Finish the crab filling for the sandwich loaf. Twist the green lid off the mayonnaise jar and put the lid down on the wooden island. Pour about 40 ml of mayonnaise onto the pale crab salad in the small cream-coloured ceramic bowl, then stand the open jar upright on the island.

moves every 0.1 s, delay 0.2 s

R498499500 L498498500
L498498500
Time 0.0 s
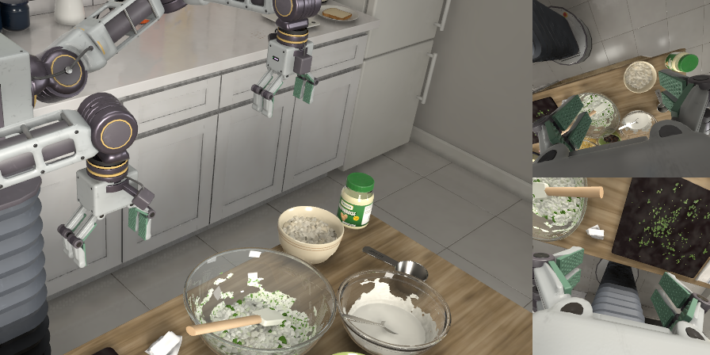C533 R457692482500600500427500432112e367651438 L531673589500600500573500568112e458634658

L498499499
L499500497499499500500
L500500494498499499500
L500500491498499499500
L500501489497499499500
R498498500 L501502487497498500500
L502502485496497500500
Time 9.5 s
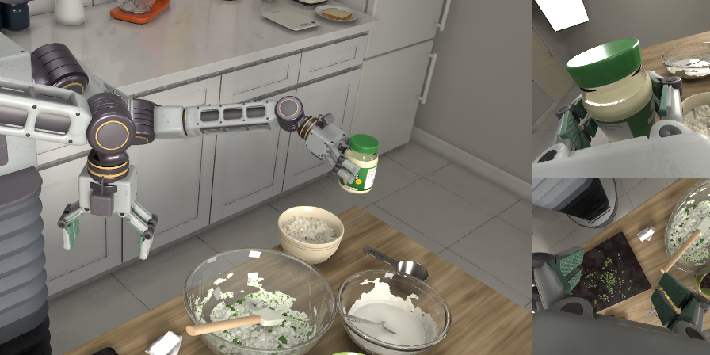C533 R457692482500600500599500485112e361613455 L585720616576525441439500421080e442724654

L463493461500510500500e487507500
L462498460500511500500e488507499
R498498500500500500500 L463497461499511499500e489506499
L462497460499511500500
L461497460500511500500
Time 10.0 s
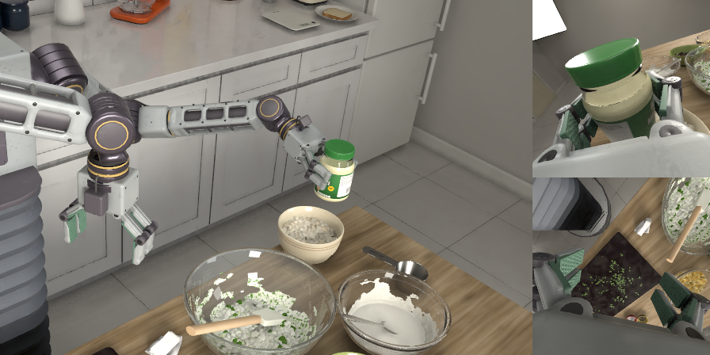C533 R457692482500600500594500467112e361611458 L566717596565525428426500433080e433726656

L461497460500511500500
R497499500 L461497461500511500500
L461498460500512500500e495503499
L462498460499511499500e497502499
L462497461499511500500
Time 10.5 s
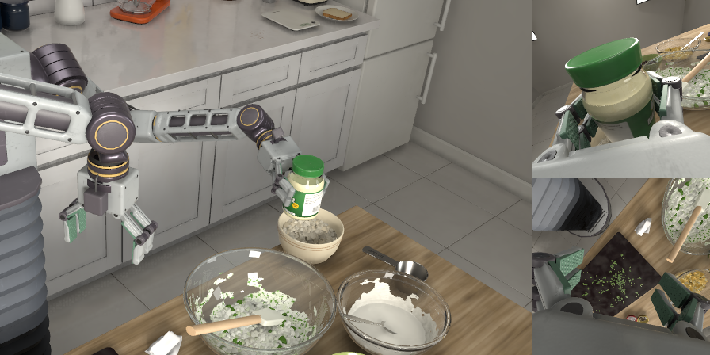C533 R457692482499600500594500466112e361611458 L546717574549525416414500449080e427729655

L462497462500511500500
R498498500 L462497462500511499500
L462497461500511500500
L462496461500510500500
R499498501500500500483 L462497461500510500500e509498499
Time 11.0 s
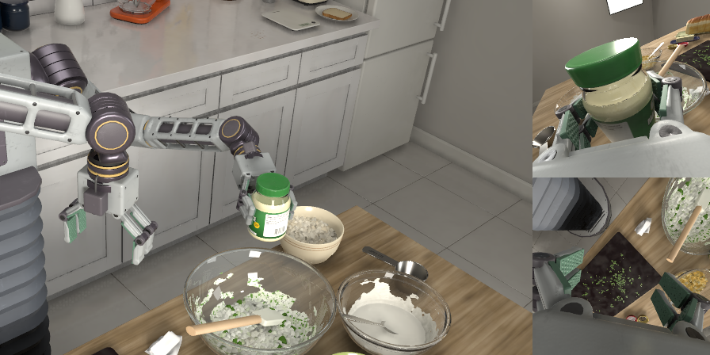C533 R457692482499600500594500466112e361611458 L526717552531524408405500468080e425730655

R502495504 L461497461499511500500e512498498
R506491508 L463497462499511500500
R514484516 L462497462500511500500
R523478523 L462497463500510499500
R529480530 L462497462500510499500
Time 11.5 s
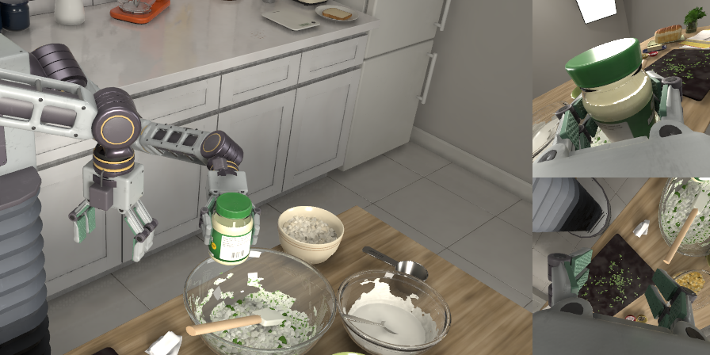C533 R460690484499600500594501466095e363611459 L506717530512524404401499487080e429729654

R532486533 L463497463500510500500
R531497531 L465497465500510500500
R527507527 L467497467500509500500
R518509518 L476497476500507500500
R509507511 L484496486500504500500
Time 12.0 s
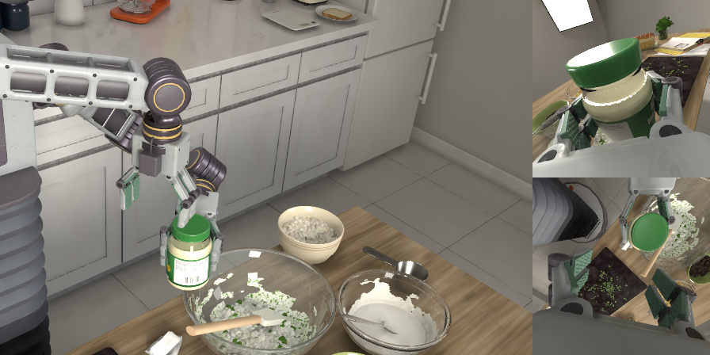C533 R477684501499600500594501466095e378616474 L487717509494524403400500506080e440729650

R503503505 L491496494
hold
hold
hold
hold
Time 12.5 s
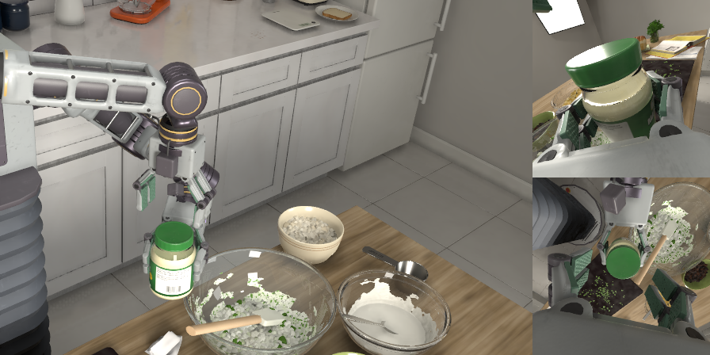C533 R482687505499600500594501466095e384621479 L481716504489525404401500511080e445729647

hold
R496498500
R495497500e500499503 L498497500
L498497500
hold
hold
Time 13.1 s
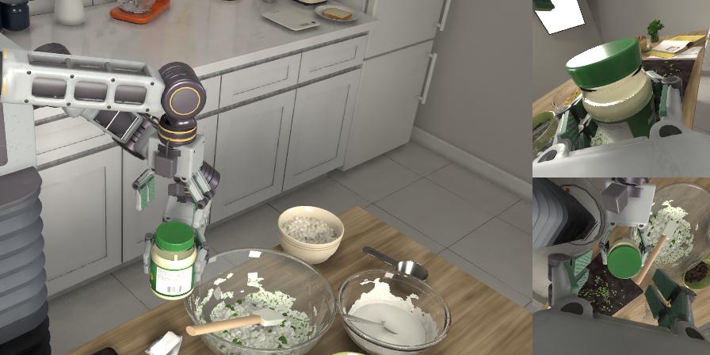C533 R481687505499600500594500466095e383620479 L481717504489524404401499511080e445729647

R499504499500502500500
R499510499500504500500
R500518499500506499500
R500523499500508499500e509517492
R500520499500508500500
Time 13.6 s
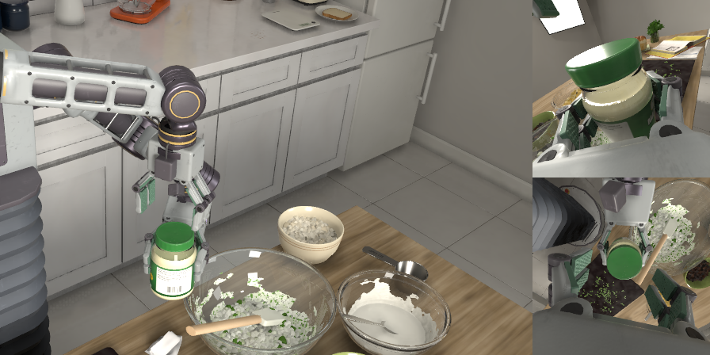C533 R481689505499600500593501464095e384620479 L481717504489524404401500511080e445729646

R500513499500505500500
R499505500
R498500501500501500500
R497498501
R497498500500500499463
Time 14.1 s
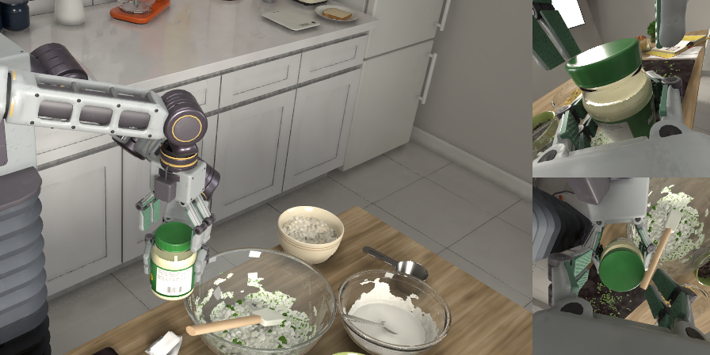C533 R483699504499600500589500454095e386625477 L482717504489524404401500511080e445729646

hold
R498498500500500500500
hold
hold
hold
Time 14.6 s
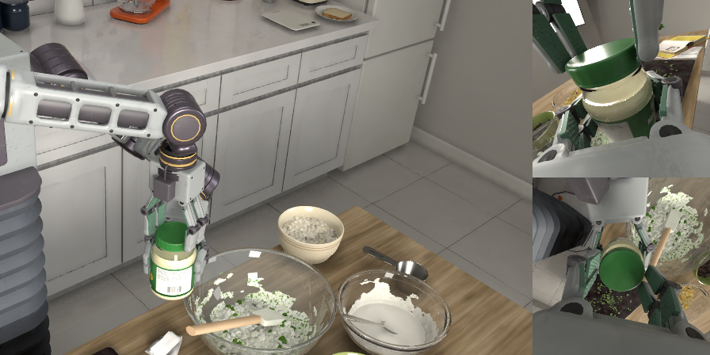C533 R482698504500600500589500453070e385625477 L481717504489524404401500511080e445729646

R498499500500495500500
R498499500500486500500
R497499500500475500500
R497499500500464500500
R497499500500457500500e505517489
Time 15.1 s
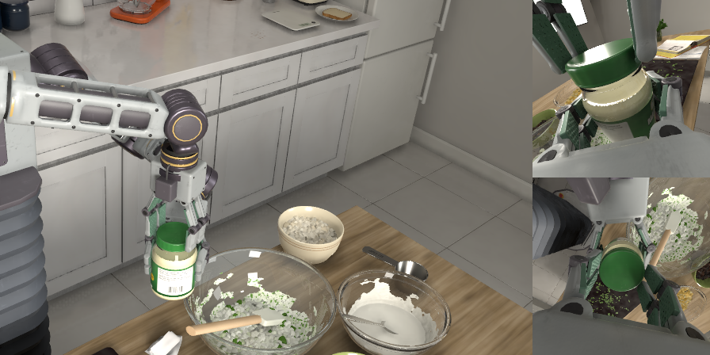C533 R483698504500600500591500459069e386625477 L482717504493525403400499508080e444729647

R497499500500454500500e507528482
R498499499501455500500e507530483
R498499499501458500500
R497498500500459500500 L499496500500501500500
R496498501500458500500
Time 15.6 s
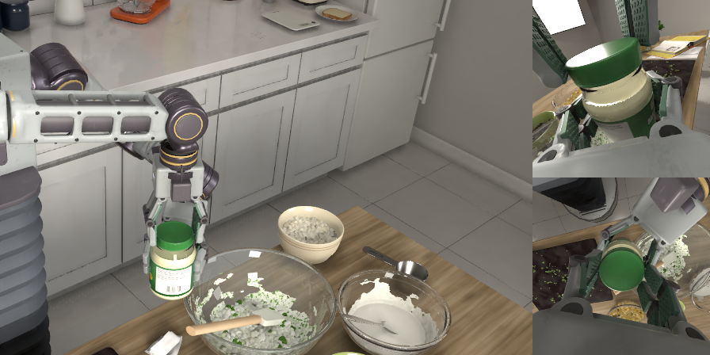C533 R483698505500600499595500531069e387634470 L481717504489524404401500511080e445729647

R496498501500458500500
R497499500500458500500
R497499499500458501500
R497499499500458501500
R497499499500458500500
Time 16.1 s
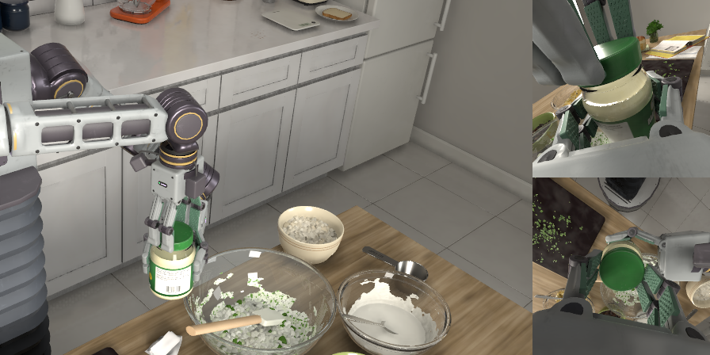C533 R483698505501600500545500589069e388638467 L481717504488524404401500512080e445729646

R496499499500458500500
R496499499499459500500
R496498499499459500500
R497498498499459500500
R497499498499460500500
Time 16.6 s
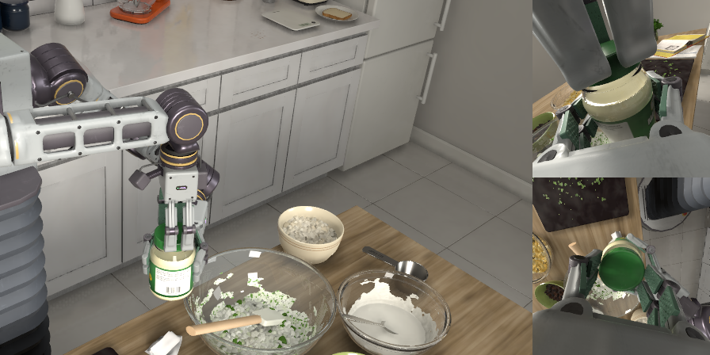C533 R483698505500600500468500595069e388642466 L481717503488525404401501512080e445729646

R497499497499460500500
R497499497499460500500
R497498497499460500500
R497498497499460500500
R497498497499461500500
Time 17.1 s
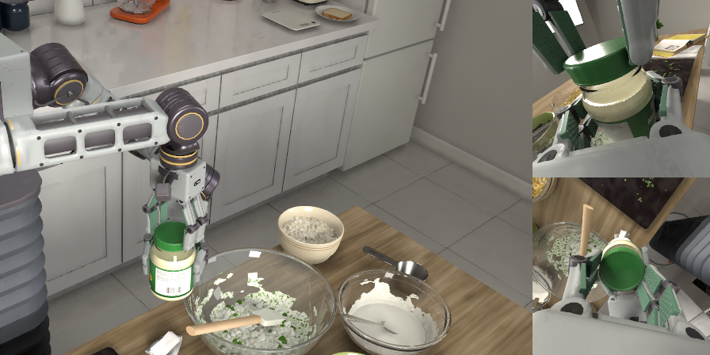C533 R483698505500600500411500545069e389645465 L481717503488525404401500512080e446728646

R498499497499460500500
R498499497499460499500
R498498497499460499500
R498498497499460499500
R498498497499461499500
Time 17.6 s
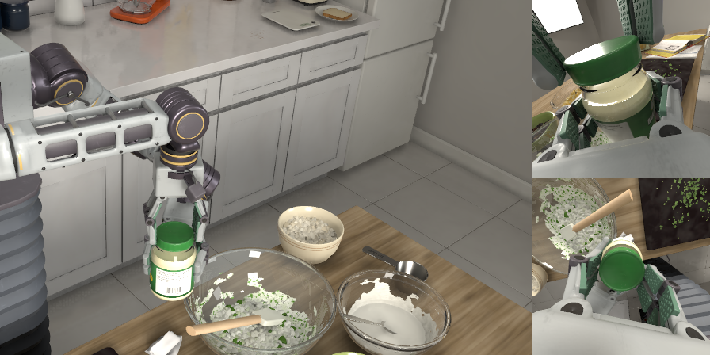C533 R483698505500600500404500471069e390647465 L481717503488525404401500512080e446728646

R498498497499460499500
R498498497500459499500
R499499497500460499500 L498497502
R499499498499461499500
R498498498499467499500
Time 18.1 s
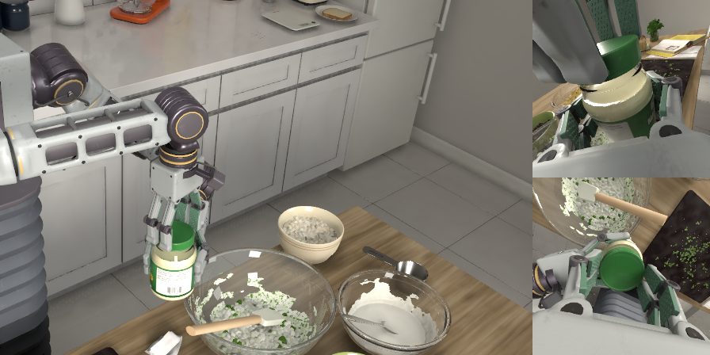C533 R482698505500600500451500413069e390649464 L482717503488525404401500512080e446728646

R498497498500474500500
R498491498500485500500
R499485498499495499500
R498482499
R498482499
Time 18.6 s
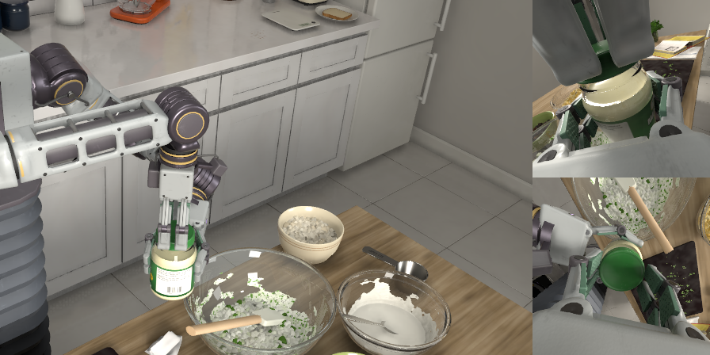C533 R482697505499600500504500400069e390650464 L482717504488525404401499512080e446729646

R498488500
hold
hold
R498499500500514500500 L503497505501499498500
R497499501500528500500e501494505 L508497511501498495500
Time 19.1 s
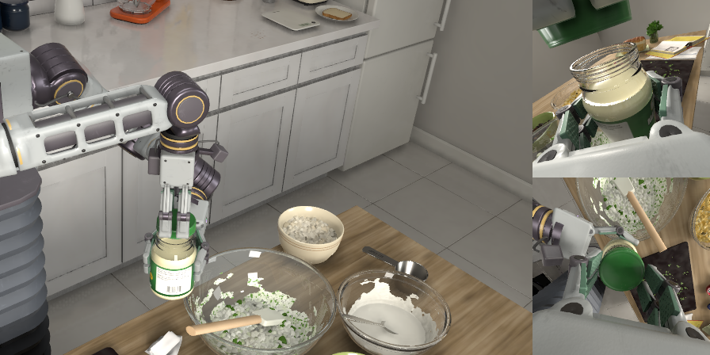C533 R483690504500600499504499400069e390647465 L481717504488524404401500512080e445729646

R497498501500535500500 L515496518502497493500e498493509
R497497501500538500500 L520496524503497491500
R498497500500538500500e501495505 L524496528504496489500
R498499500500533500500 L528496531504494486500
R496501500500523500500 L530495533505494484500
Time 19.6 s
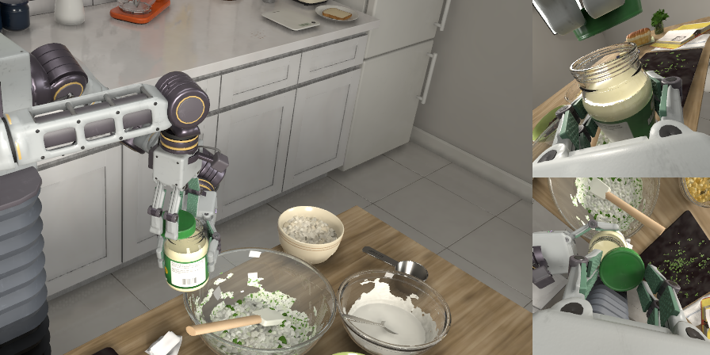C533 R483690505500600499456499410069e389644466 L488716511495528404401509508080e443726651

R491505502500511499500 L530495533506494484500
R485513504 L529495532506493484500
R477524506 L528495531505493483500
R472533508 L527494530505493483500e490497507
R472541508501500501500 L527495530506493483500e491496507
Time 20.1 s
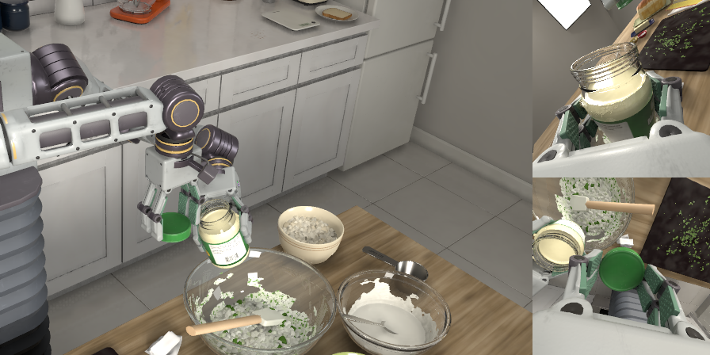C533 R480694506501600499427500432069e387644463 L505716529515537408407536500080e436724656

R478545507 L528495531506493483500e491498505
R485548505 L528495531505493484500e491500503
R491550503 L528496531505493484500
R495551501 L528496531506493483500
R498550500 L527497531506494483500
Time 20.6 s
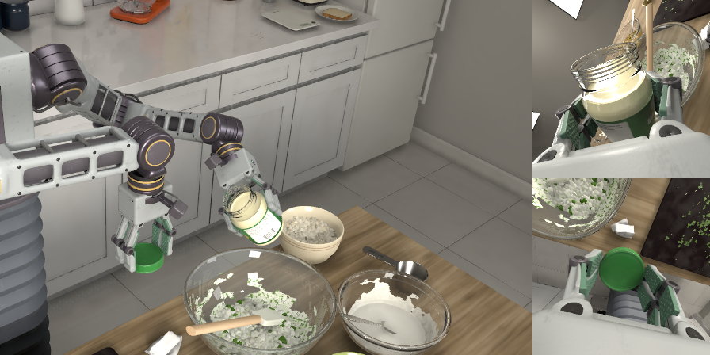C533 R468717509500600500427500432069e383652454 L521715546538538415423564494080e429723660

R498551500 L527499531506494483500e492502501
R498548500 L527500530505493484500e493501500
R498545500 L527502531505493484500e493503499
R498537500 L526503531506493483500e494504498
R498527500 L526505531506493483500e496504498
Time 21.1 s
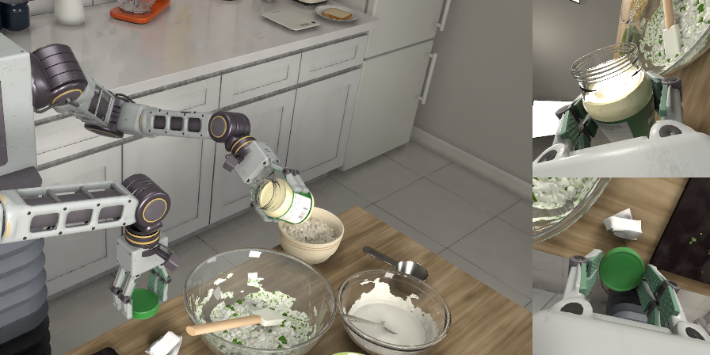C533 R467746509499600500427499431069e386665454 L537715562558531425447585494080e423725660

R499516499 L526505530505493484500e498503498
R498512499 L526506531505493484500
R498507500500500499521 L525506529505494484500
R498502500 L522505525505494486500e505499499
L519504522505494487500e507496502
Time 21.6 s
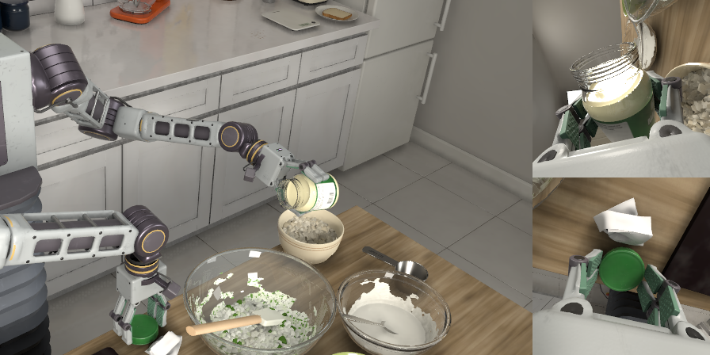C533 R467761509500600500427500431069e387673456 L553720580575518436476597499080e420727659

R498496500 L518504522504495488500e506509491
R498492500 L518504522504496489500e503528472
R498487500 L517503520504496489500e503534462
R498475500 L513501515503496490500e504530462
R498463500 L509501511502497493500e505521470
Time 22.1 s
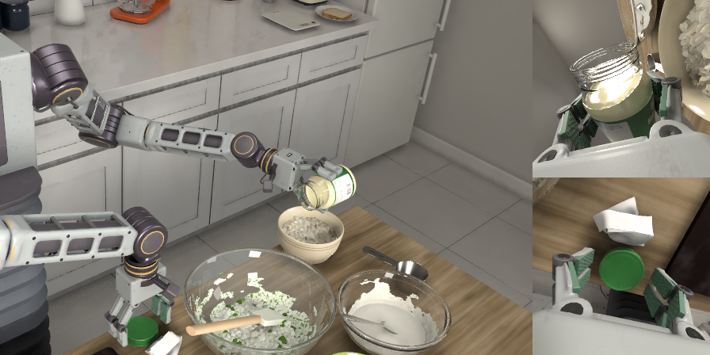C533 R467761509500600500427500431090e386673455 L565724593583504445500600506080e421732654

R498455500 L503499506502498496500e505510484
R497450500 Le504503495
R494449498
R490451495500500501522 L498496500
R484454489e489476491
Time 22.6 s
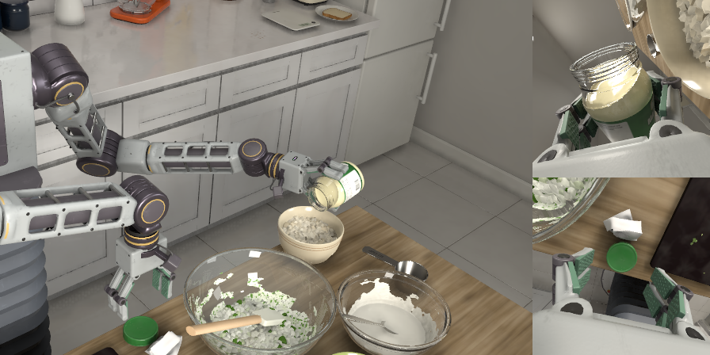C533 R467742509501600500427500431090e385663453 L570726598586497449510599511080e421742641

R477460484
R472468481500500500500
R469478479
R475487484
R484493490
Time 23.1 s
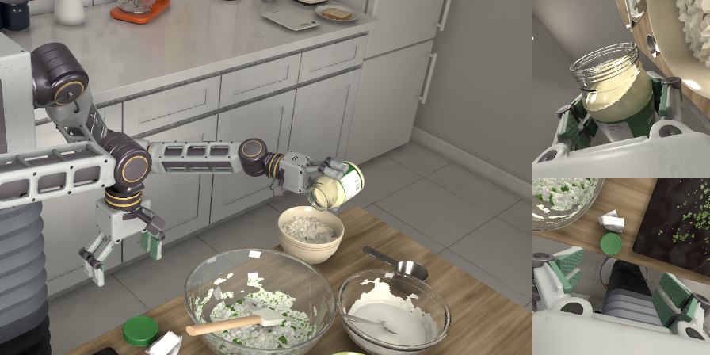C533 R458719503500600500427500432112e375651444 L570726598586497449510599511080e421742641

R491497495
R496499499
hold
hold
L498495500500500499500
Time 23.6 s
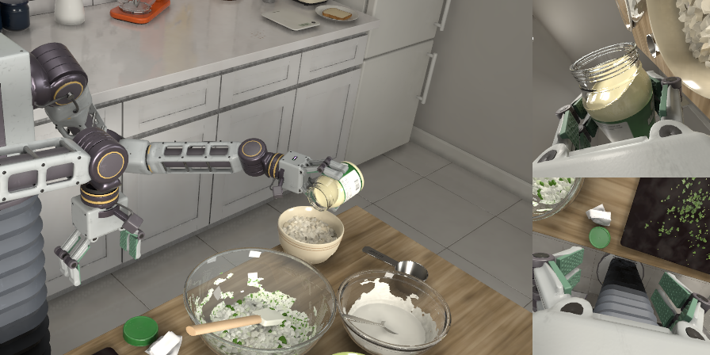C533 R451715498500600500427500432112e368649439 L570726598586497449510599511080e421742641

hold
L497496499501500498500
L497494499503500496500
L497493499504500496500
hold
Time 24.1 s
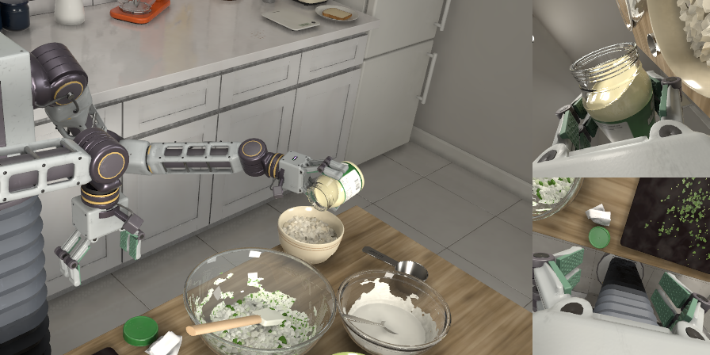C533 R451716498500600500427500432112e368649439 L570726598586496449511599511080e421742640

hold
L497495499502500497500
L497493498504500495500
L497494498
hold
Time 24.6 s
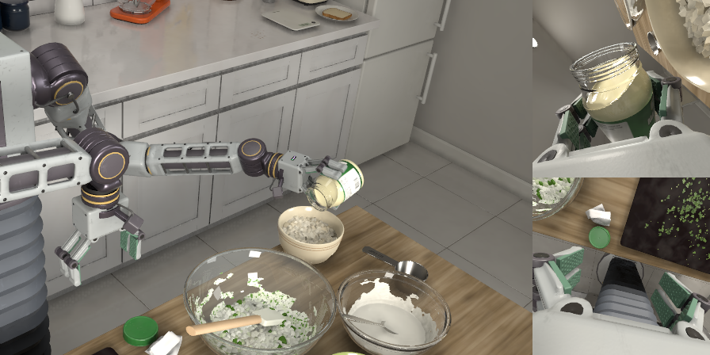C533 R451716498500600500427500432112e368649439 L570725598586495448516598516080e421743639

hold
L498496500501500499500
hold
hold
hold
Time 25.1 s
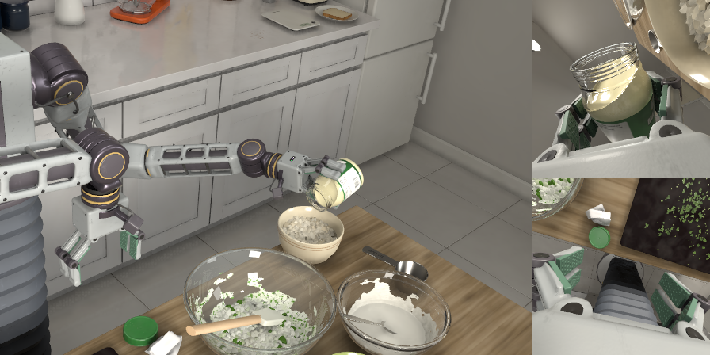C533 R451716498500600500427500432112e368649439 L569724597585494448518597519080e421744638

hold
hold
hold
hold
L497494499502500498500
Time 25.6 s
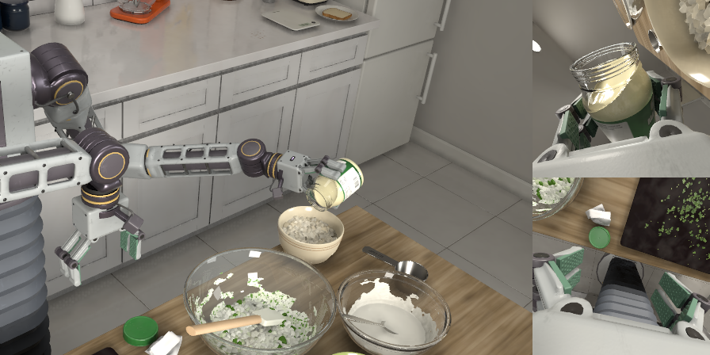C533 R451716498500600500427500432112e368649439 L569724597585494448518596519080e421744638

L496493498504500496500
L496494499503500496500
hold
hold
hold
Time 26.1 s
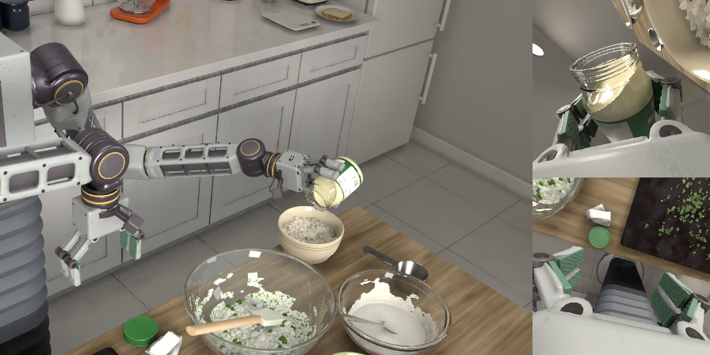C533 R451716498500600500427500432112e368649439 L569723597585493448522595522080e420745636

L497495499503500498500
L496493498505500496500
L497494498503500496500
hold
hold
